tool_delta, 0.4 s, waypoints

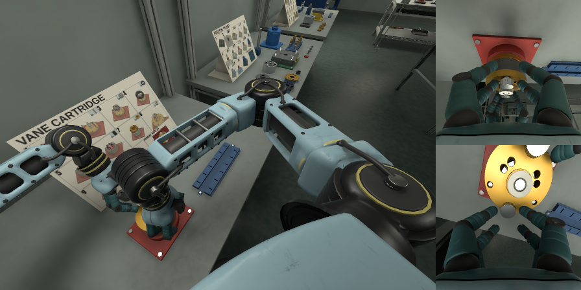R -122 459 141, 0 100 0, 15 0 99, 33, tips 19 -25 131, 19 25 131, -19 24 131, -19 -24 131. L -229 469 197, 41 89 -21, 46 0 89, 33, tips 19 24 131, 19 -24 131, -19 -25 131, -19 25 131. Base. Camera 574, 0 76 65, 100 0 0

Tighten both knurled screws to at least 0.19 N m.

R500506501500500463501t500500500i500500500m500499500r500500500 L497488501466499436499t500499500i500500500m500500500r500500500 B500500500
